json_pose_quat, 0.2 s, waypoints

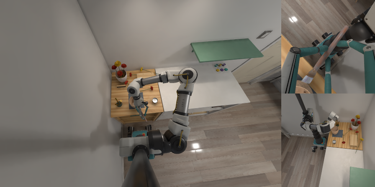R 236 -50 1021, -53 -24 -81, -40 92 -1, 30, tips 0 -5 198, 25 15 199, -26 14 200. Base. Camera 70 -9 1854, 42 -3 -91, -8 -100 0
{"arm": {"position": [0.236, -0.050, 1.021], "rotation": [0.297, 0.190, -0.933, 0.068], "gripper": 0.030, "thumb": [0.000, -0.005, 0.198], "index": [0.025, 0.015, 0.199], "middle": [-0.026, 0.014, 0.200]}, "base": [0.000, 0.000, 0.000]}

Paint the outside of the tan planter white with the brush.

{"arm": {"position": [0.247, -0.046, 1.020], "rotation": [0.287, 0.200, -0.935, 0.065], "gripper": 0.027, "thumb": [0.000, 0.012, 0.191], "index": [0.023, 0.001, 0.197], "middle": [-0.025, 0.001, 0.198]}}
